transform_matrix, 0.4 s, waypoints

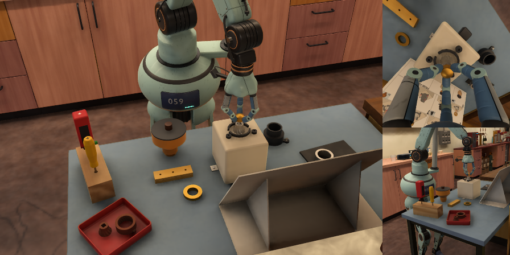R 382 173 194, 0 0 -100, -35 94 0, 19, tips 0 -16 146, 16 9 146, -16 9 146. Base. Camera 1325 11 886, -79 2 -61, 4 100 -3
matrix: -0.937 -0.350 0.002 0.382 -0.350 0.937 -0.002 0.173 -0.001 -0.002 -1.000 0.194; gripper: 0.019; thumb: 0.000 -0.016 0.146; index: 0.016 0.009 0.146; middle: -0.016 0.009 0.146
base: 0.000 0.000 0.000

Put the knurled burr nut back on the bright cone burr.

matrix: -0.937 -0.350 0.001 0.382 -0.350 0.937 -0.002 0.172 -0.001 -0.002 -1.000 0.190; gripper: 0.004; thumb: 0.000 -0.003 0.141; index: 0.000 -0.001 0.138; middle: 0.000 0.000 0.137
